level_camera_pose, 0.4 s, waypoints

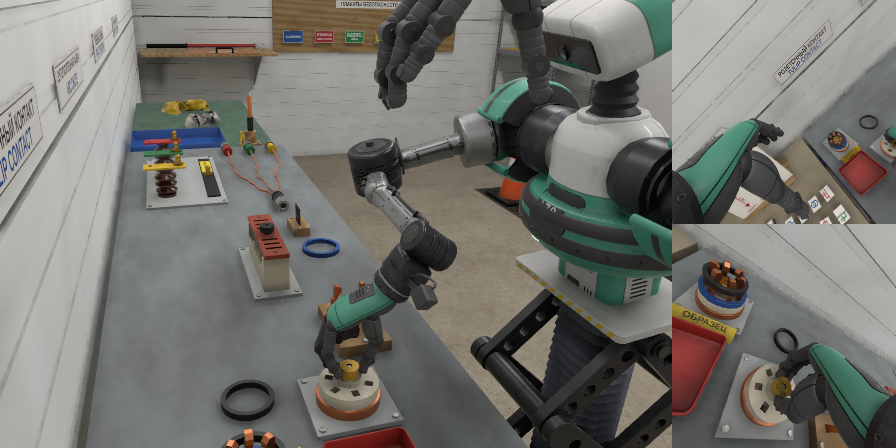R 34 523 694, 0 100 -2, -100 0 0, 22, tips 11 28 124, 24 64 125, 7 67 125, -10 43 56, -22 42 51. L 100 66 429, 0 100 1, 99 0 12, 96, tips 15 12 123, 21 -106 124, 4 -106 125, -13 -107 122, -28 -104 102. Base. Camera 591, 1 39 92, 100 -2 0
R508631423500600498400500500022t500500500i500500500m500500500r500500500l500500500 L525516357500600501599500512096t500500500i500500500m500500500r500500500l500500500 B500500500

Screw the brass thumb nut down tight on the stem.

R508631424500600499400501505000t508527490i498490497m499486495r500500499l501499501 L525516358
